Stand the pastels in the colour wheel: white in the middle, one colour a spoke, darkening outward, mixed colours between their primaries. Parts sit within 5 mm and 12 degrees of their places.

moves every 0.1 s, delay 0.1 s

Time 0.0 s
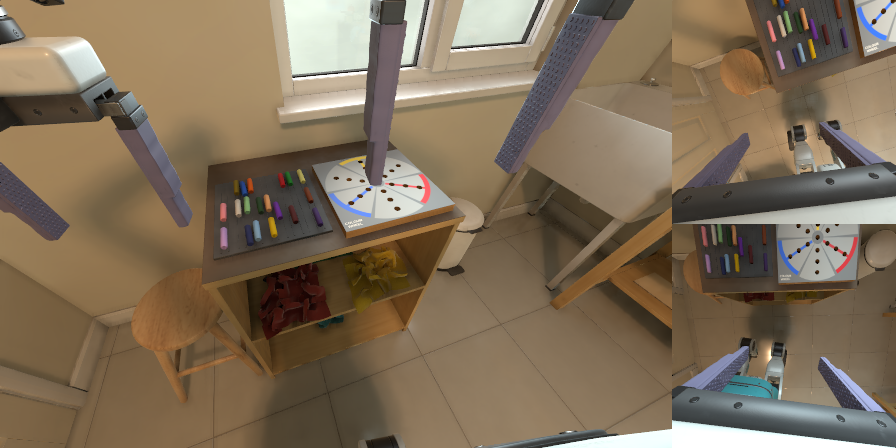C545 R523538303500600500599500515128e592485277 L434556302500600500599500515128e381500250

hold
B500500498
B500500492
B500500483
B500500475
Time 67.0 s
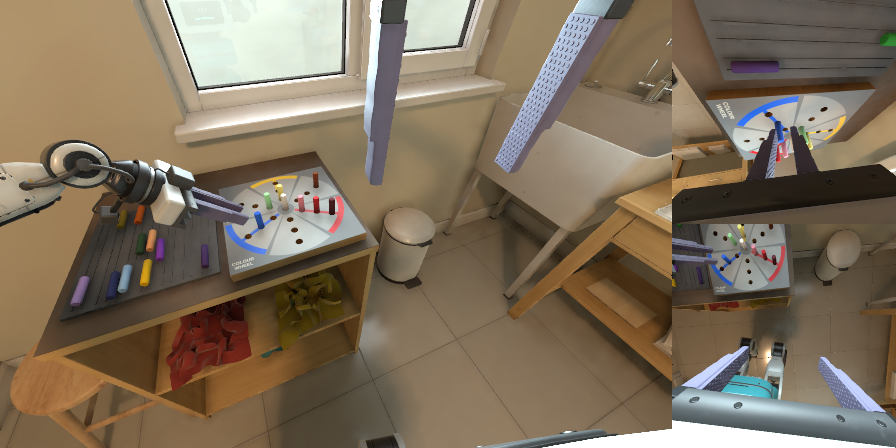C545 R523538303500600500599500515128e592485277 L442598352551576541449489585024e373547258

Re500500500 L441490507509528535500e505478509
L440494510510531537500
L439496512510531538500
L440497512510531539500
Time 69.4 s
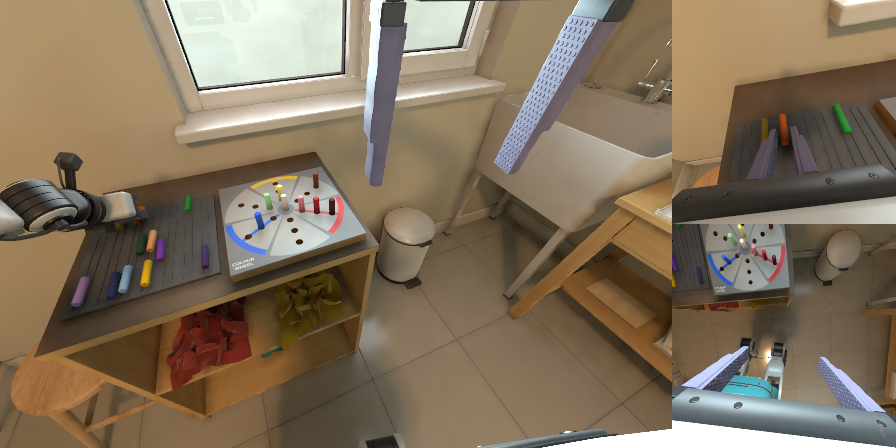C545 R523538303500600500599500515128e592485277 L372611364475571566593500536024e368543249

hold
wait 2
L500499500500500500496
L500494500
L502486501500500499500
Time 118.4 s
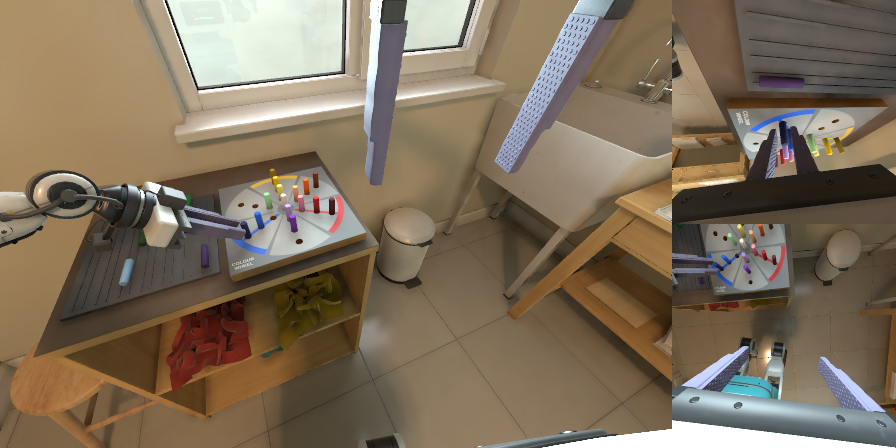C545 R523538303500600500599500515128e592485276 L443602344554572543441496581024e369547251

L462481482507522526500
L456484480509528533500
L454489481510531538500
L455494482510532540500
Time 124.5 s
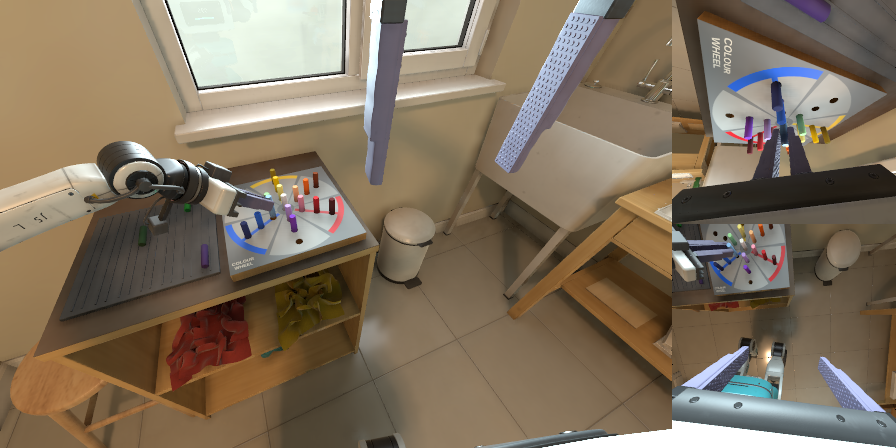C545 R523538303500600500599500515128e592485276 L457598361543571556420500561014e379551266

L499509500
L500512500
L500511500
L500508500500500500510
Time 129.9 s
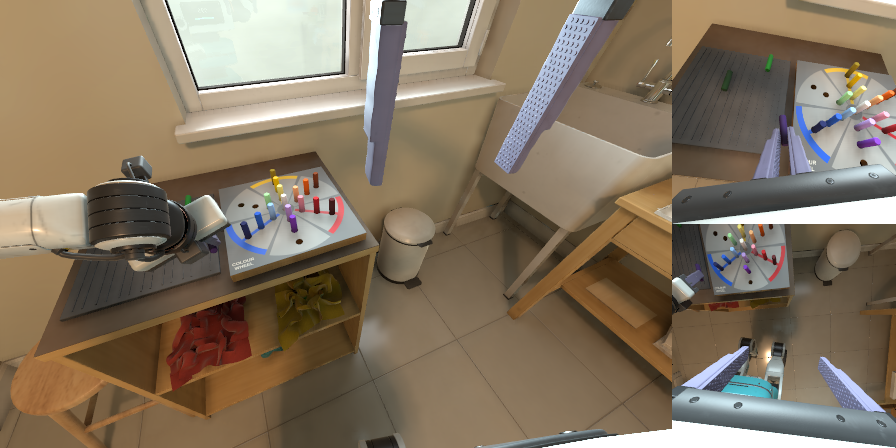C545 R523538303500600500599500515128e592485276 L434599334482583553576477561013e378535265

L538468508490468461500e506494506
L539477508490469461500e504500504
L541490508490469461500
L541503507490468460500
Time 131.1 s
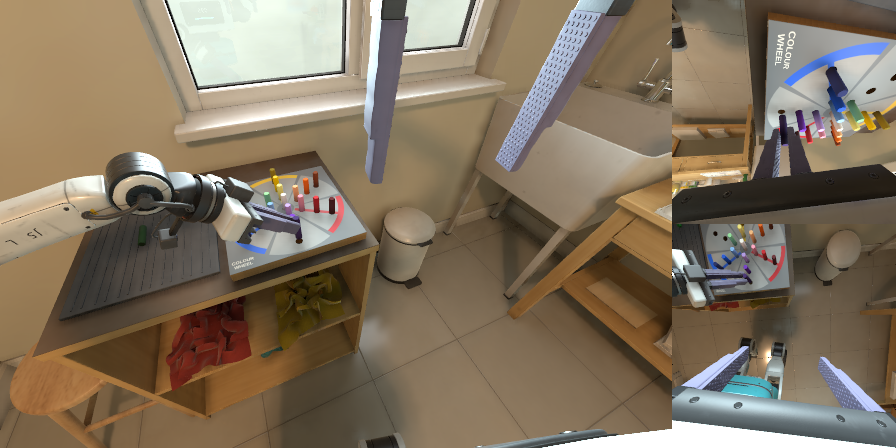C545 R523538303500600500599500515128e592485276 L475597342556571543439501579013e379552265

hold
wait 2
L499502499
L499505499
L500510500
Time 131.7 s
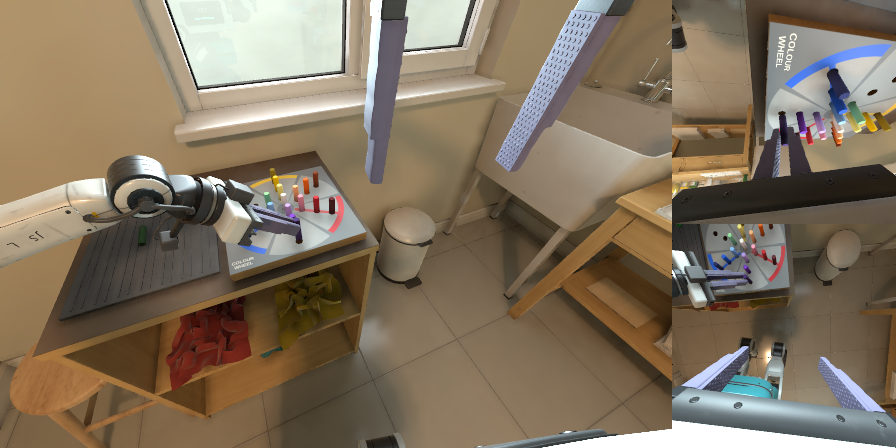C545 R523538303500600500599500515128e592485276 L475598342556571543439500579013e379552265

L500513500
L500511500
L500508500501500500511
L500504500
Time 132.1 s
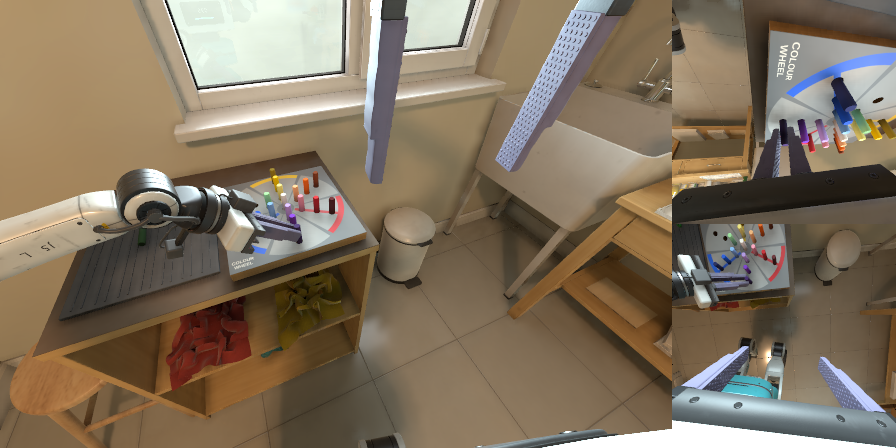C545 R523538303500600500599500515128e592485276 L475603342556571543439500579013e379555264

hold
hold
hold
hold
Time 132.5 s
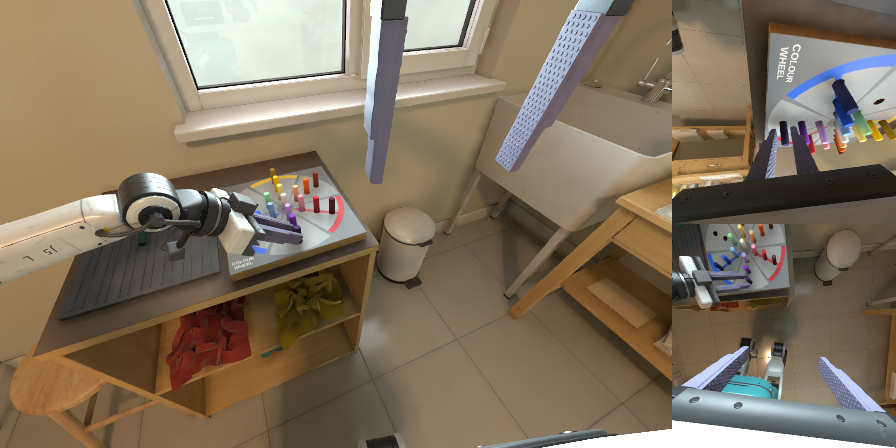C545 R523538303500600500599500515128e592485276 L475603342556570543439500579024e379555264

L500499499
L498495498
L493488497500500501500e496490497
L483479499501505506500
L471473503503511513500
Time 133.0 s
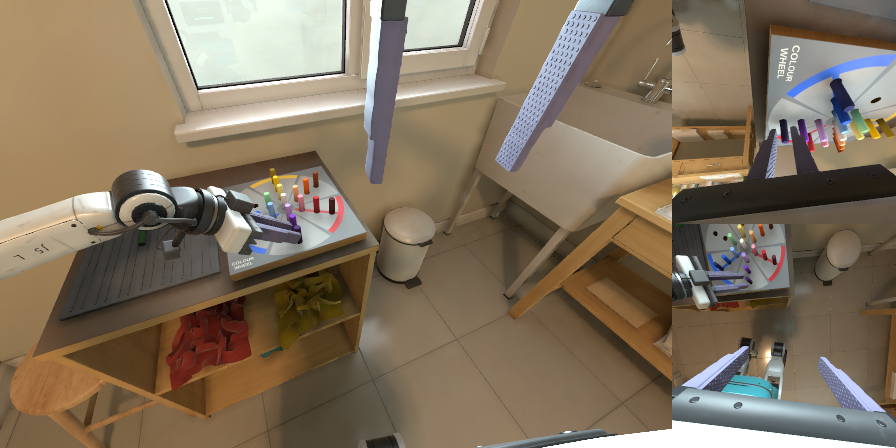C545 R523538303500600500599500515128e592485276 L473601341556571543439500579024e378554263

L457477513506519524500
L446484521509526533500
L441490527510531537500
L438495531510533540500
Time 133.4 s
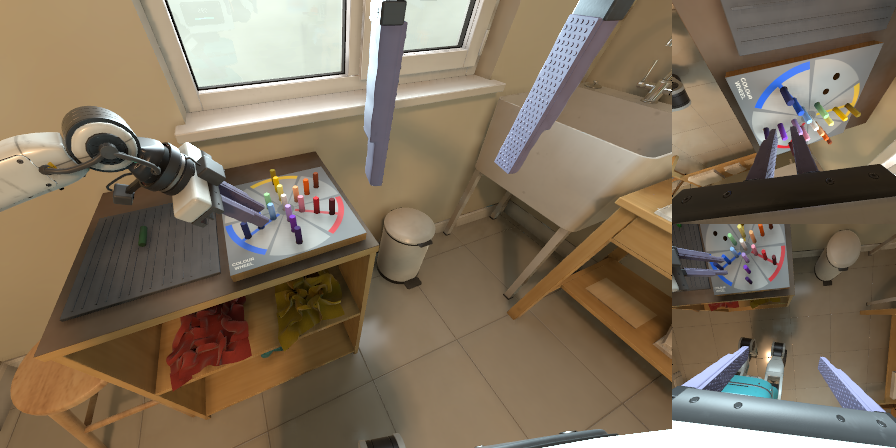C545 R523538303500600500599500515128e592485276 L455591346540584537467475591024e378543265

L438497532511533542500
L438497532512533542500
L439499532511533542500e505487504
L440503532511533542500e499493498
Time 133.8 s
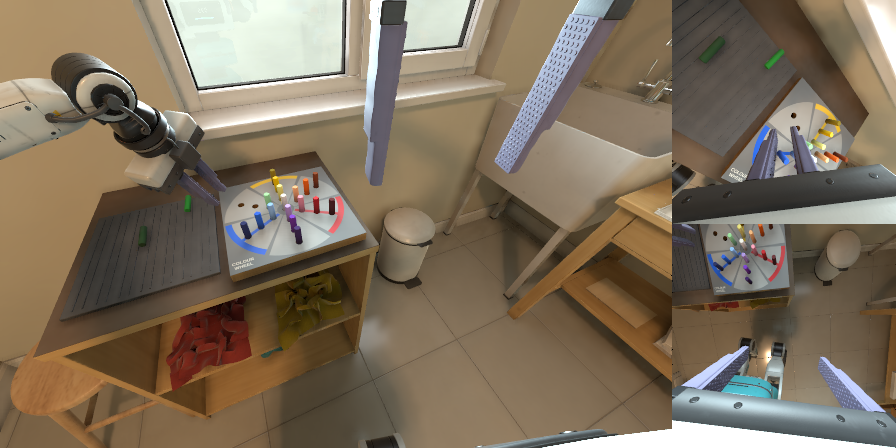C545 R523538303500600500599500515128e592485276 L428589359505591540535461585024e382536271

L444511531511532540500e494502494
L450520527510529536500e491507491
L464526519508522527500e491512491
L477527512506515518500
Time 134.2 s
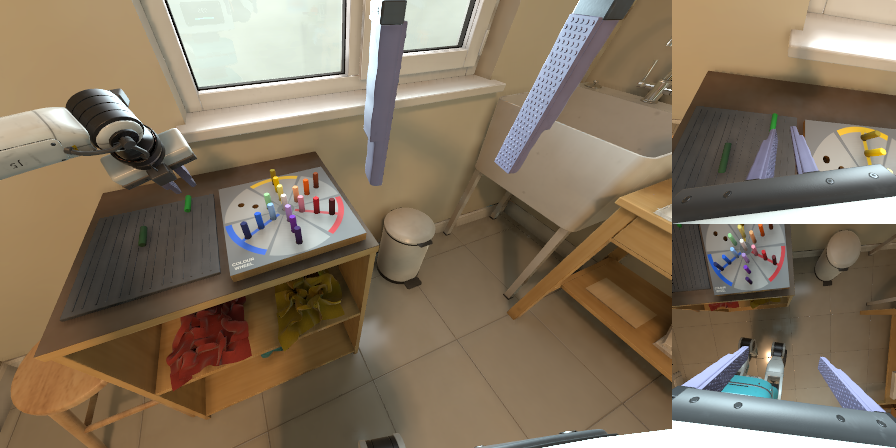C545 R523538303500600500599500515128e592485276 L404594372477578558585487551024e381535269

L490522506503508510500
L497516502
L500508500
L500503500501500500500
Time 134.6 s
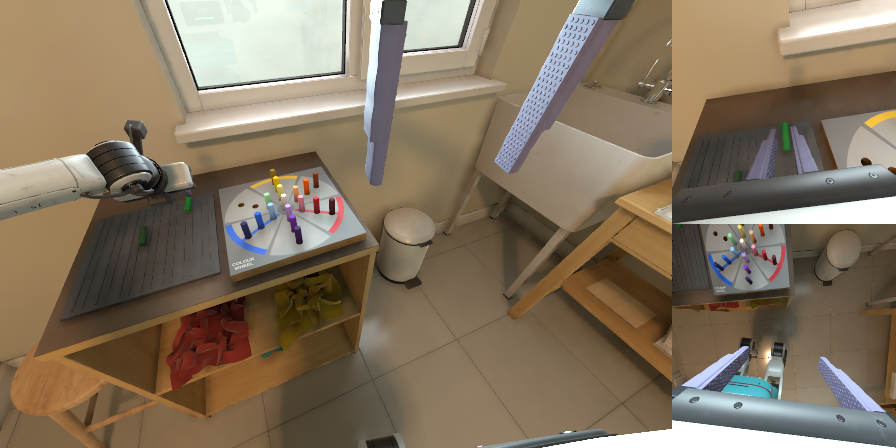C545 R523538303500600500599500515128e592485276 L398603376473571565593501538024e380540267

hold
hold
L500505499499501499500
L500510499499502499500
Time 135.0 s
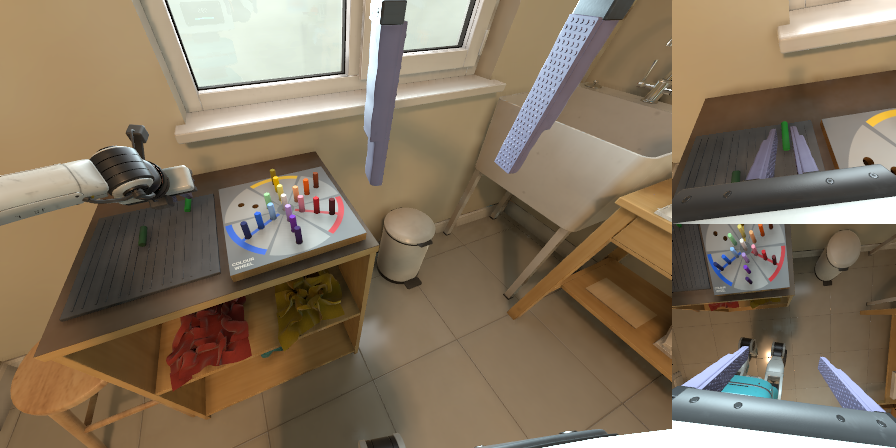C545 R523538303500600500599500515128e592485276 L398604376473570566593500538024e379540267

L500513500500502500500
L500513500
L501510500
L500507500500500500486
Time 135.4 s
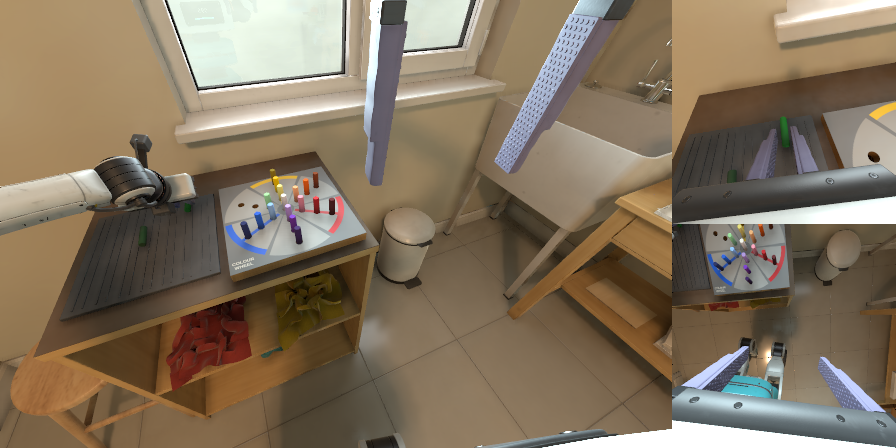C545 R523538303500600500599500515128e592485276 L398609375475571566594500535024e379542267

hold
hold
L501500500
hold
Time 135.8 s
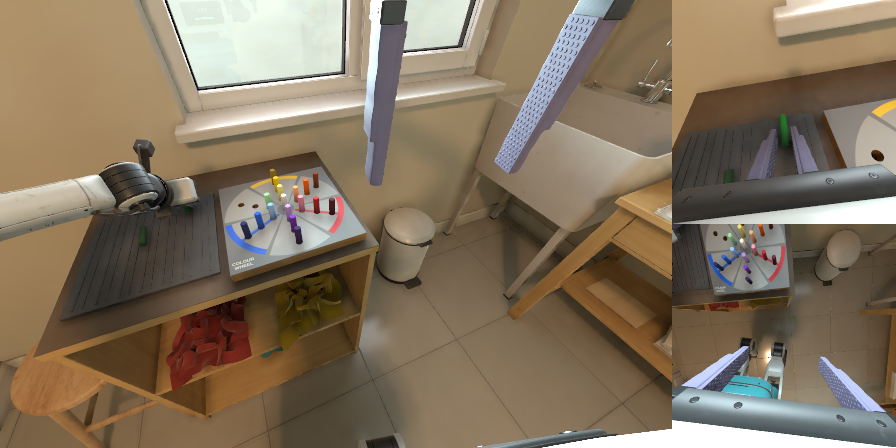C545 R523538303500600500599500515128e592485276 L398611375475571566594500535023e379543267

hold
L501499500500500499500
L503494500499498496496
L506487500498494492500
L513478500495486483500
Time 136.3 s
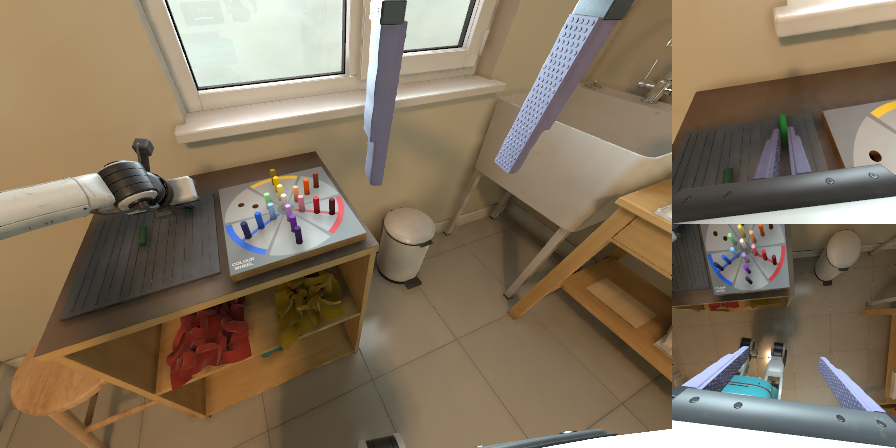C545 R523538303500600500599500515128e592485276 L398610375476572565593498537013e379543267

L521472499492478474500
L528470498490472467500
L533473498489469463500
L535482498489468461500
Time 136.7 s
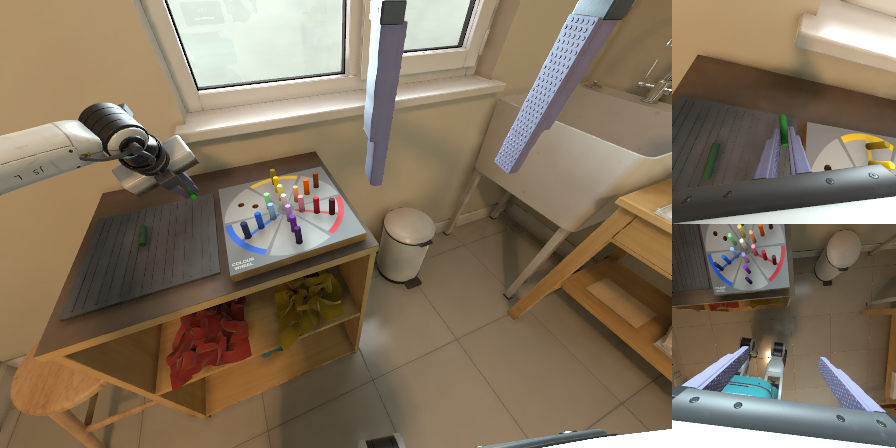C545 R523538303500600500599500515128e592485276 L407598375487585551571472565013e384538272

L536491497489468461500
L537499496489468461500
L537504497489468461500
L537507497489468462500
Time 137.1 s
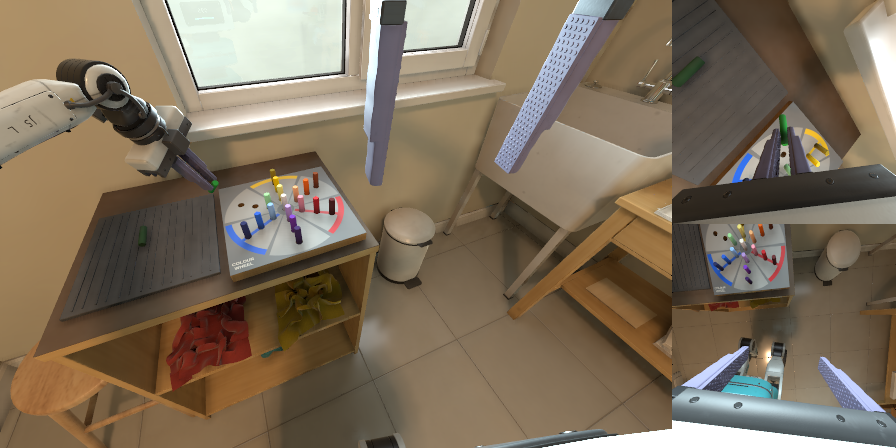C545 R523538303500600500599500515128e592485276 L423593374520591536509461592013e389540277

L536507497490469463500
L532506498491473467500
L525506498493478473500
L515504499495486484500e493509492
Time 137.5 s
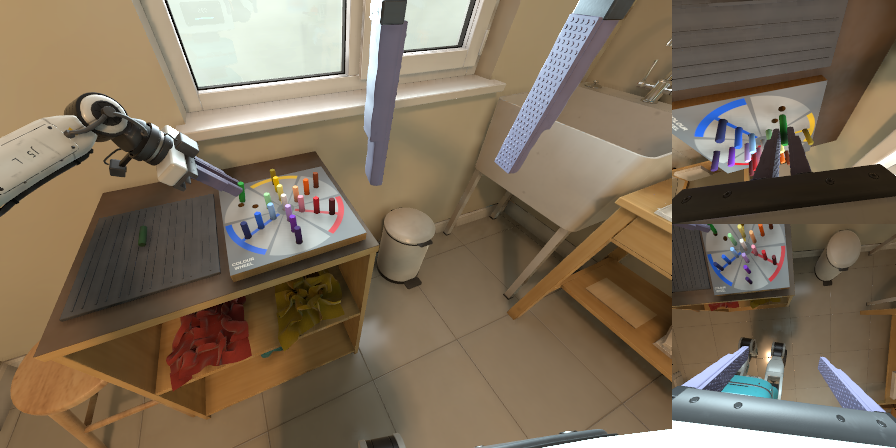C545 R523538303500600500599500515128e592485276 L438596373550577539451488586013e386550273

L507502500498494493500
L502501500
hold
L500500499500500500500
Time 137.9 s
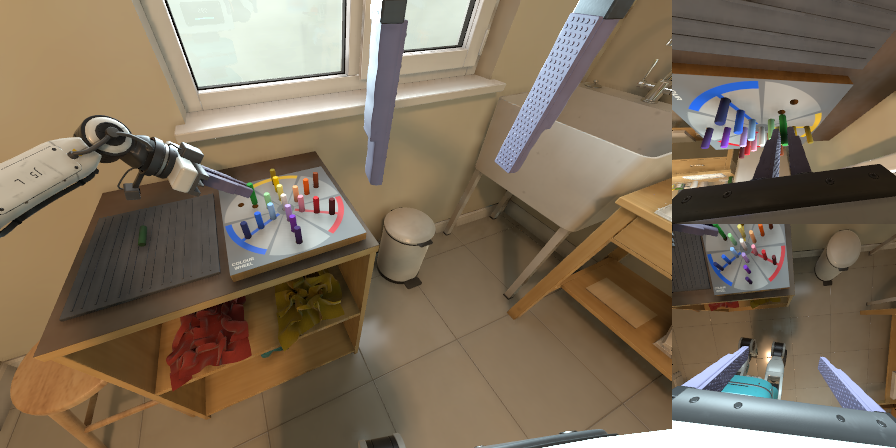C545 R523538303500600500599500515128e592485276 L443597372556571543439500579013e384552271

hold
L500501500
hold
L500503500
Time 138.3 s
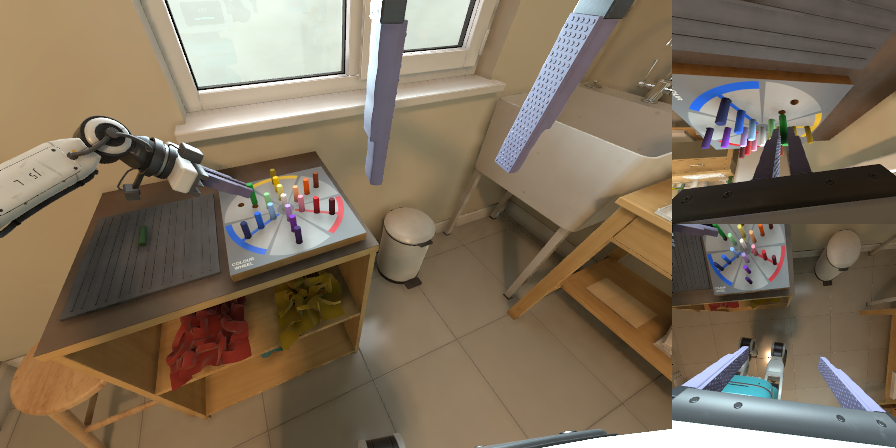C545 R523538303500600500599500515128e592485276 L443597372556571543439500579013e384552271

L500505499
L500509499
L499512500
L500511501
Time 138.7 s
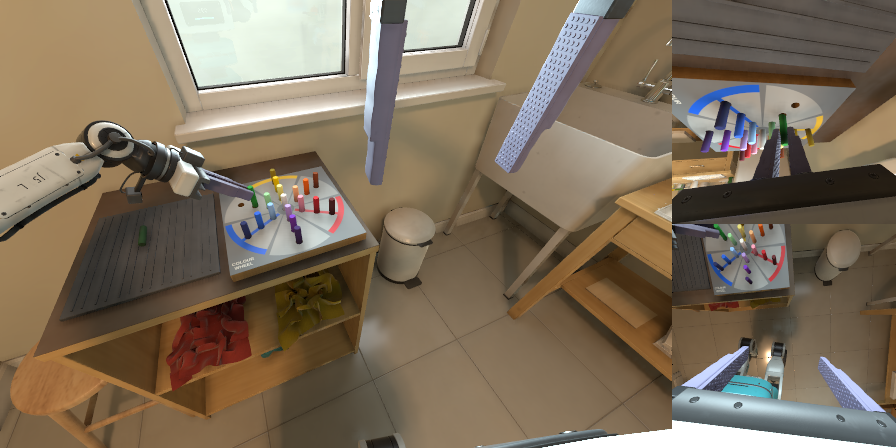C545 R523538303500600500599500515128e592485276 L443600372556571543439500579013e384553271

L500508500500500500511
L500505500
hold
L500500500
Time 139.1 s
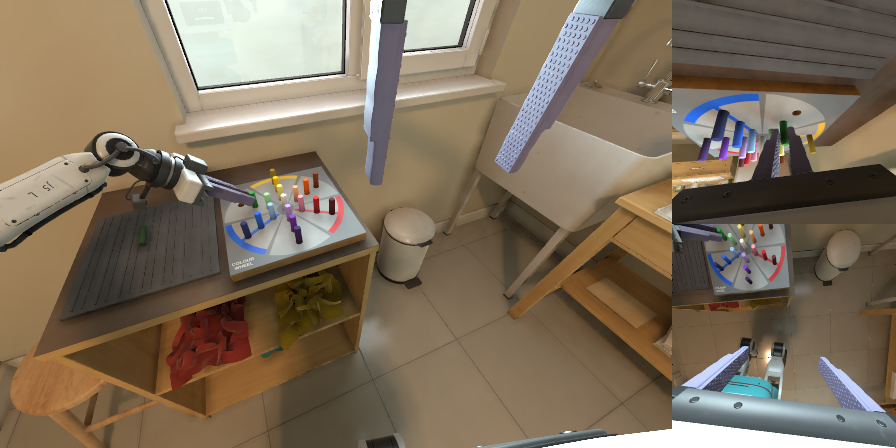C545 R523538303500600500599500515128e592485276 L443604372556571543439500579025e384555271

L499499499
L493495496501503503500
L486490493502506508500
L473484487504513517500
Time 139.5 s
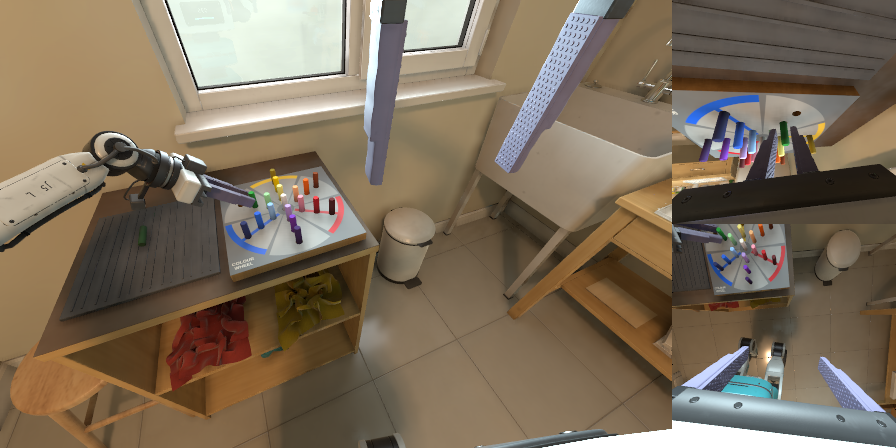C545 R523538303500600500599500515128e592485276 L441603371556572542440499580024e384554270

L460481481506521527500
L453483480508527534500
L452489480508530538500
L453494481508531539500
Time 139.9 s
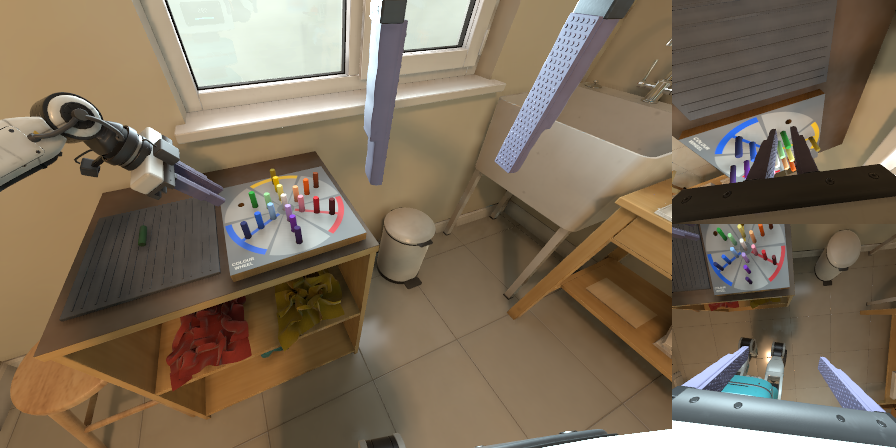C545 R523538303500600500599500515128e592485276 L426596364537585536471473592024e380545268

L454496481508531539500
L455500482509531539500
L456504482509531540500
L458510482508530539500e483497472
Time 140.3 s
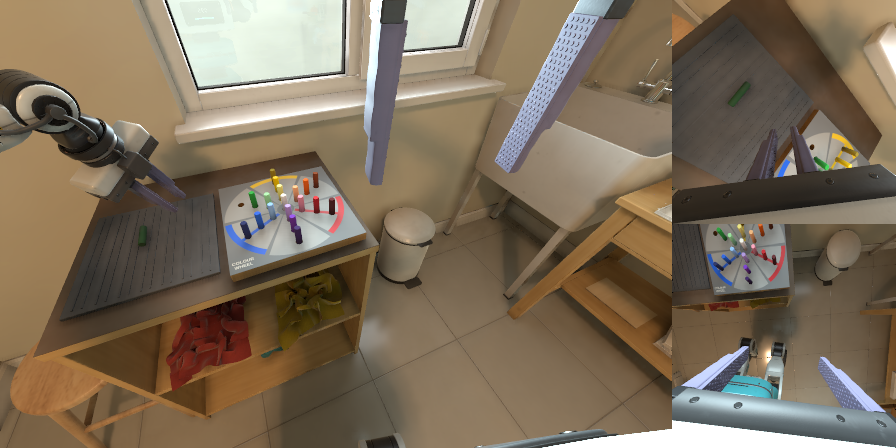C545 R523538303500600500599500515128e592485276 L403594355496591542544464582024e372538257

L461514483508529537500
L467517485507526532500
L474517488506520526500
L485514493504512516500
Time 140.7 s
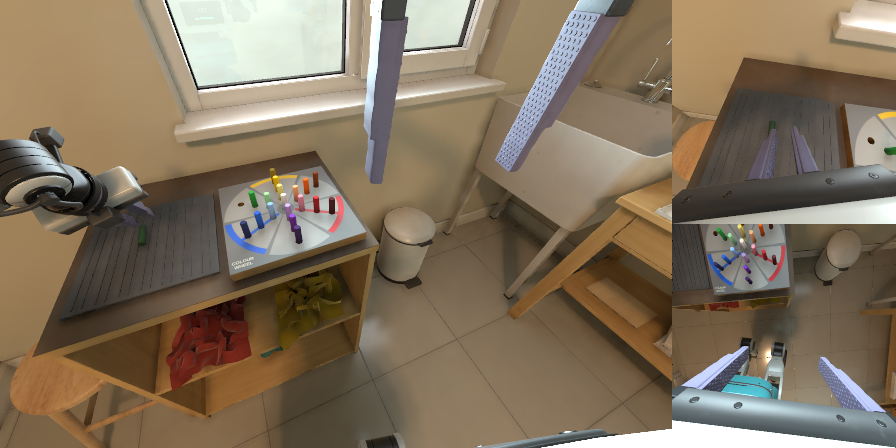C545 R523538303500600500599500515128e592485276 L388599348473578557583488555024e366539246

L494509497502506507500
L498504499500502503500
hold
hold
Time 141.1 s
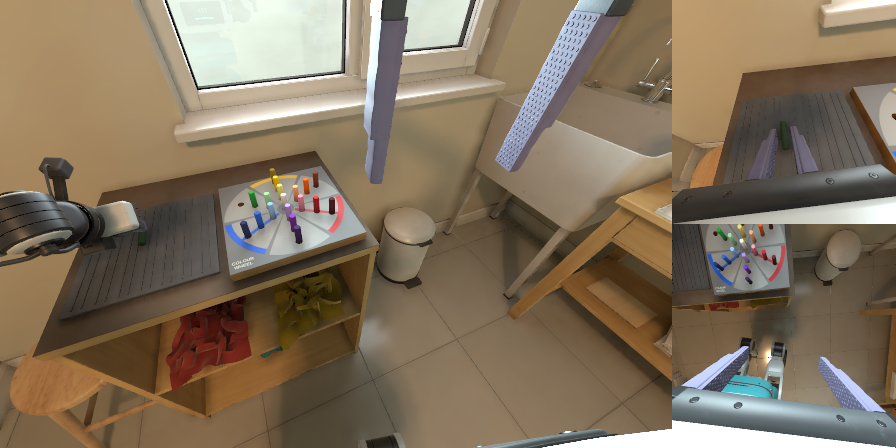C545 R523538303500600500599500515128e592485276 L384603346469571564590501543024e365542241

L499505500
L498511499
L499513499
L499512499500500499500
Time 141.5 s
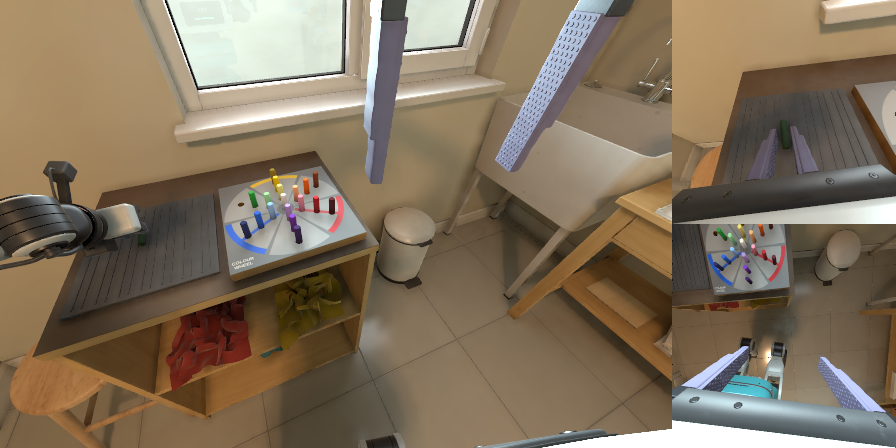C545 R523538303500600500599500515128e592485276 L384607346469571563590501544024e365543242

L500510499
L500507499500500500486
L500503500
hold
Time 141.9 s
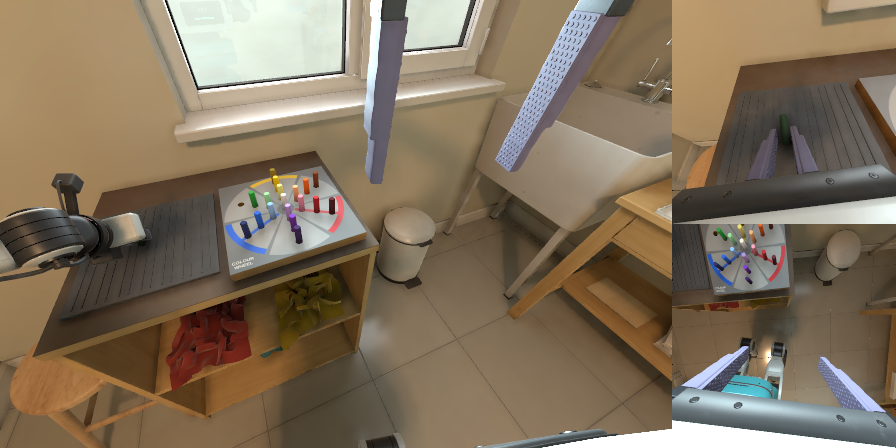C545 R523538303500600500599500515128e592485276 L383610346469571563590500544024e365544242

hold
L500499500500499499500
L503494502500497496496
L507487505499493492500
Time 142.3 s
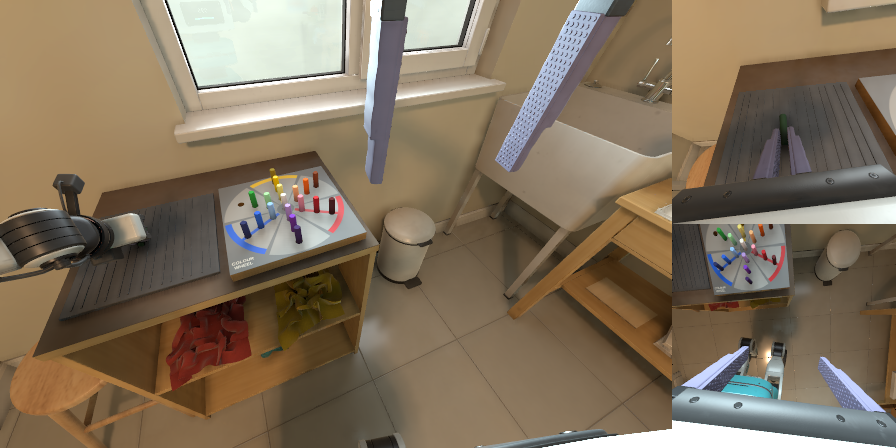C545 R523538303500600500599500515128e592485276 L383610346469571563590500544014e365544242

L514479510497486483500
L523472516495478473500
L531470519494472466500
L537472521494469462500e518489533
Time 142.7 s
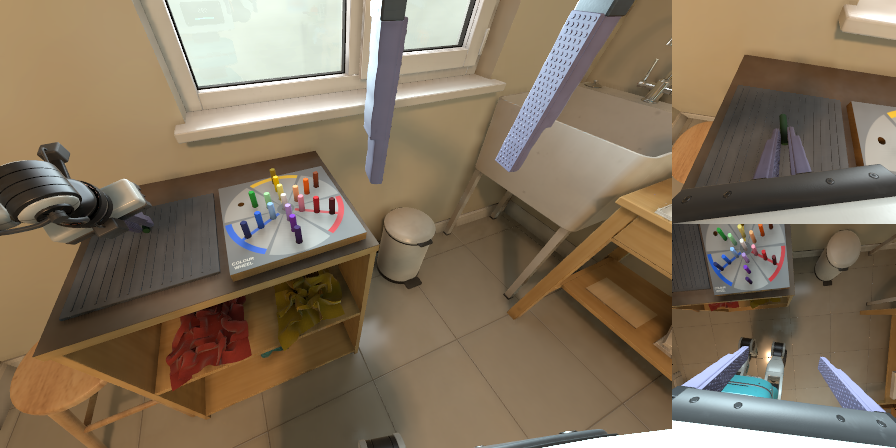C545 R523538303500600500599500515128e592485276 L390601350476581554575480563013e368541249

L539481522494467460500e518493529
L540490522494467460500
L541499521494468460500
L541504521494467460500
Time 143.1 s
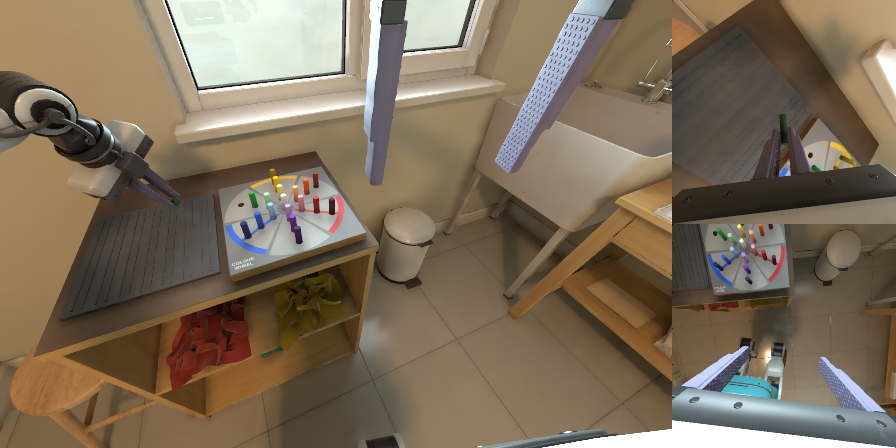C545 R523538303500600500599500515128e592485276 L406593360506591540516459590013e376538263

L541507521494467460500
L540507521495468461500
L535506518496472466500
L527506514496478473500
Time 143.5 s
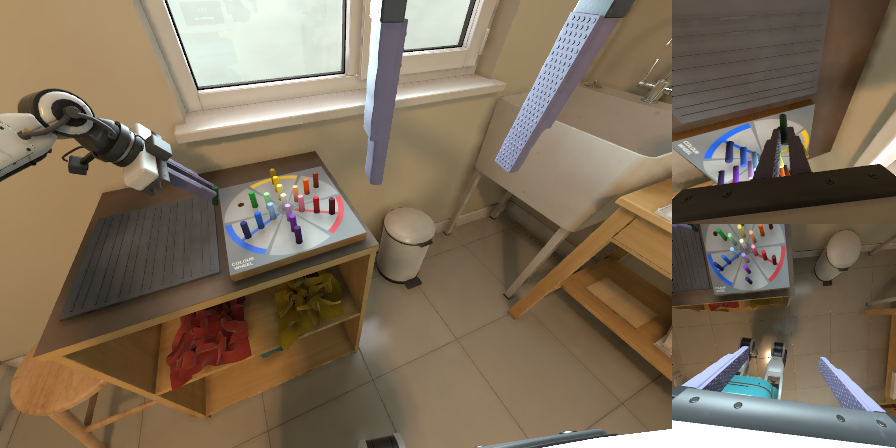C545 R523538303500600500599500515128e592485276 L425595369539581543450479584013e380547267

L517504509498487484500
L508503504499494493500
L502501501500498497500
hold
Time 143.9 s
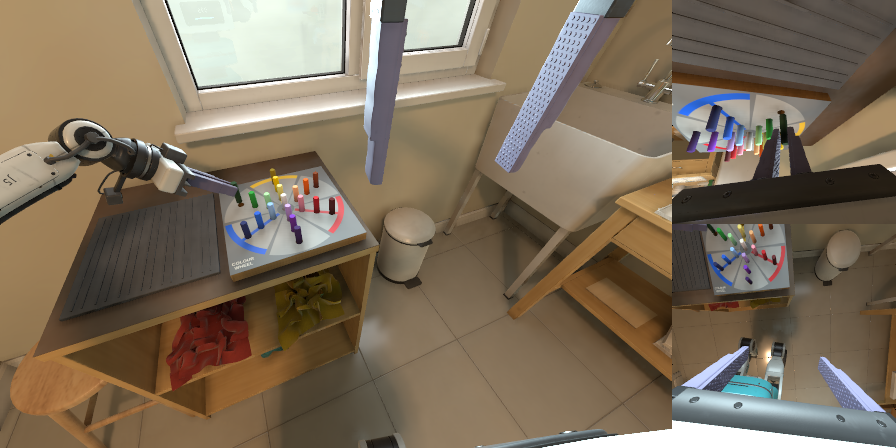C545 R523538303500600500599500515128e592485276 L433597373549571550429500570013e380552267

hold
hold
L500502499
L500505499
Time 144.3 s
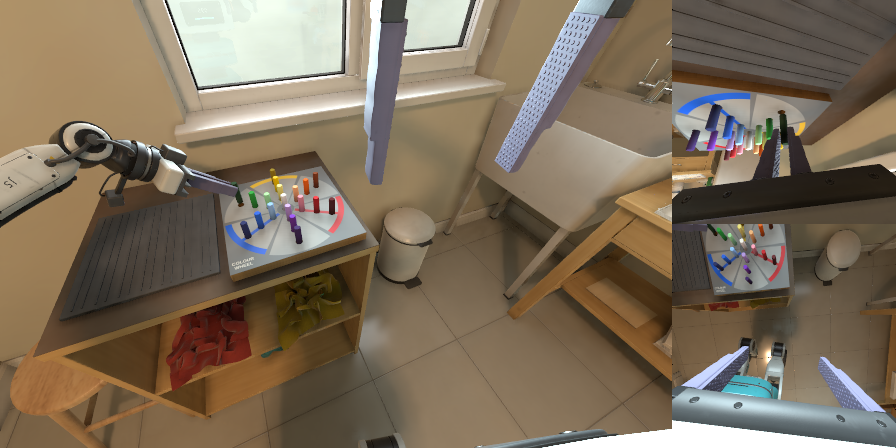C545 R523538303500600500599500515128e592485276 L433597373550570551429500570013e380552267

L500510499
L500513500
L500512500
L500508500500499500511
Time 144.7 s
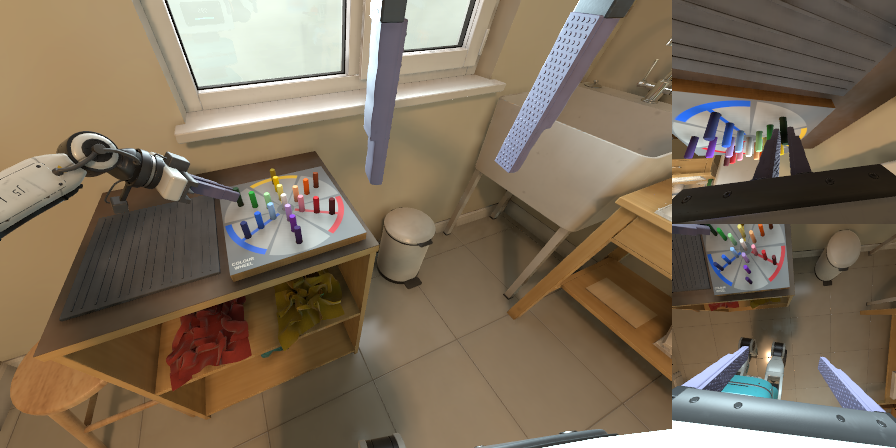C545 R523538303500600500599500515128e592485276 L433602373550570550429500570013e380554266

L500504500
hold
hold
L500499499
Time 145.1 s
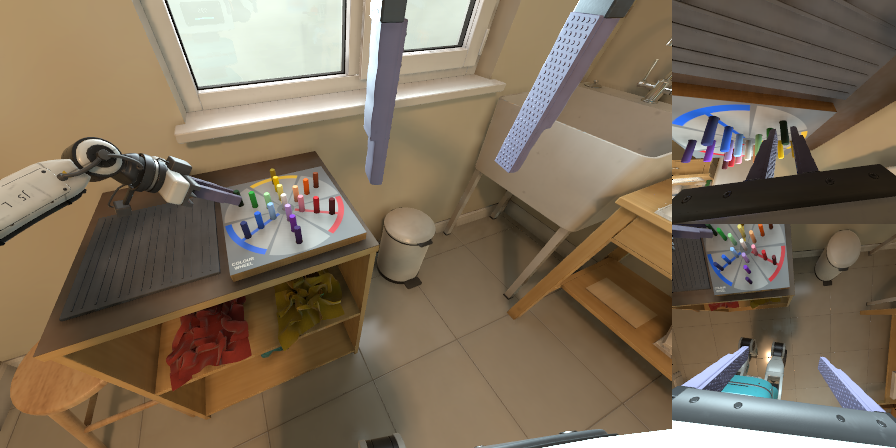C545 R523538303500600500599500515128e592485276 L433603373550570551428500570024e380555266

L497495497
L493490493
L488480488
L483469484
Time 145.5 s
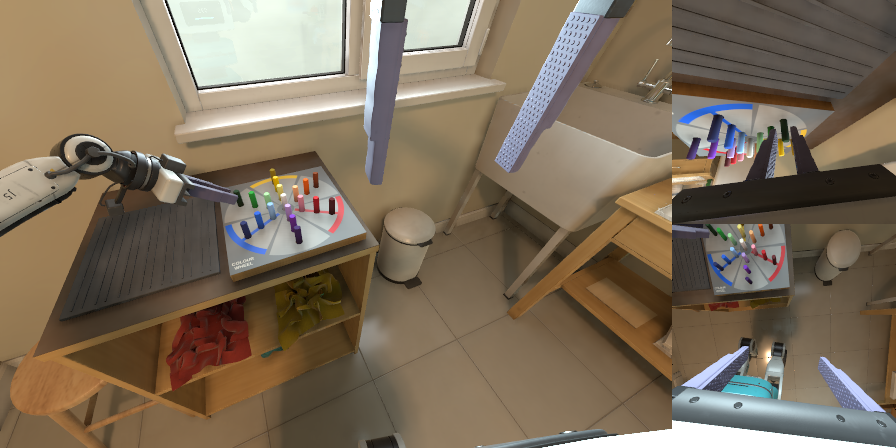C545 R523538303500600500599500515128e592485276 L430599370550570551428500570024e377553263

L480459481
L480454479499501500540
L483455482499501500540
L487462486500500500540e492482489
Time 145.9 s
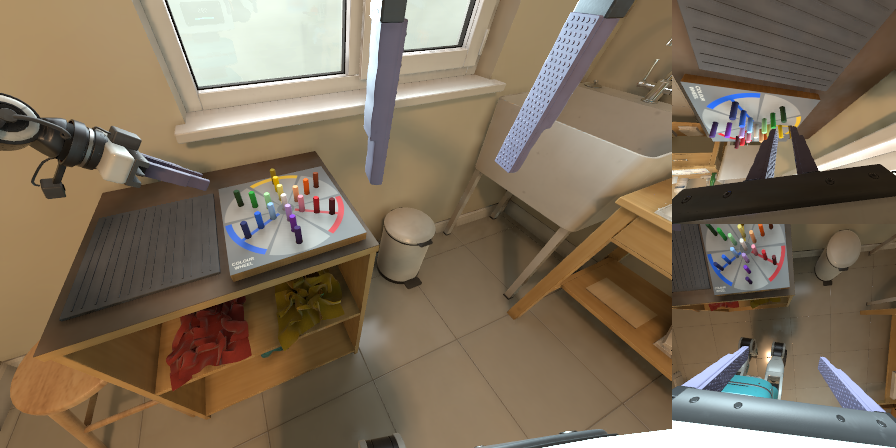C545 R523538303500600500599500515128e592485276 L422582362550570551429500570024e372547257

L492474491500500500540
L496485496500500500540
L499494499499500500529
hold
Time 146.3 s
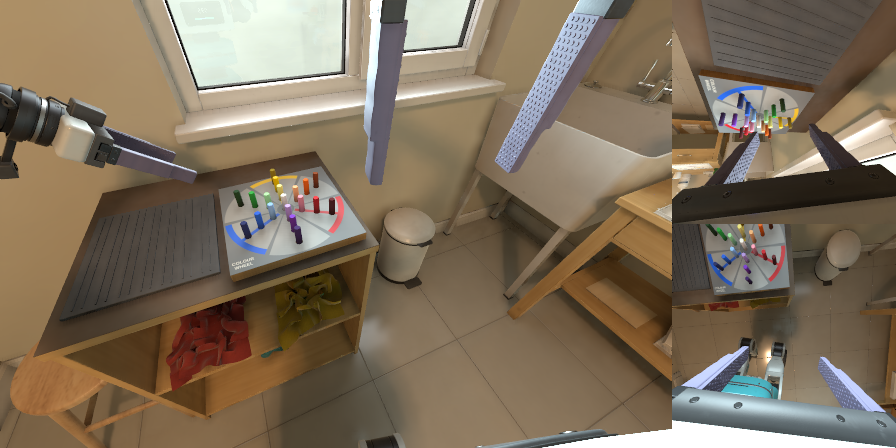C545 R523538303500600500599500515128e592485276 L419572359549571551428500570100e370542253

hold
hold
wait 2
L501501501
hold
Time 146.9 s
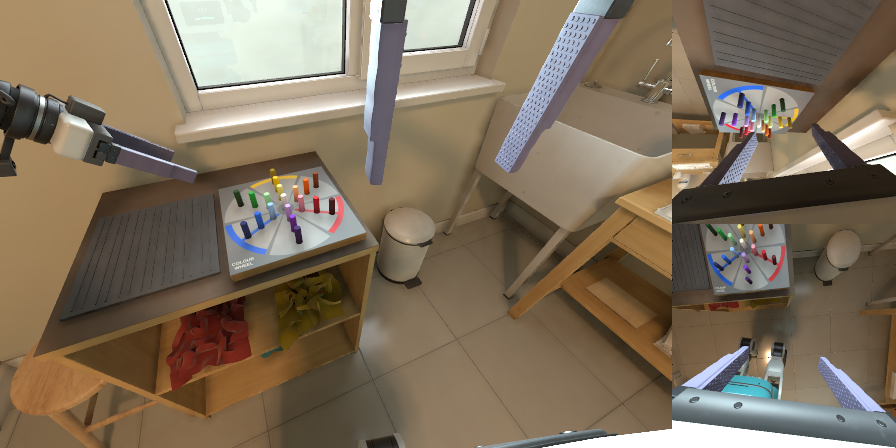C545 R523538303500600500599500515128e592485276 L420572359549571550428500570100e370542254

L500501500
hold
hold
hold
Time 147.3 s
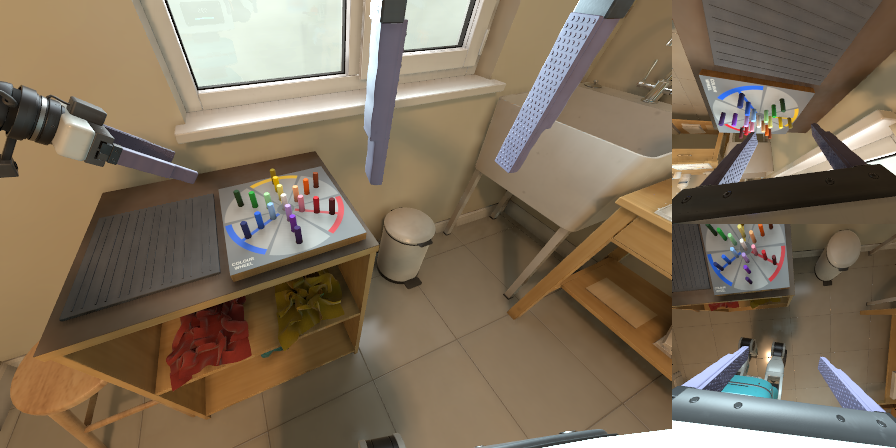C545 R523538303500600500599500515128e592485276 L420572359549571550428500570100e370542254

hold
hold
hold
hold
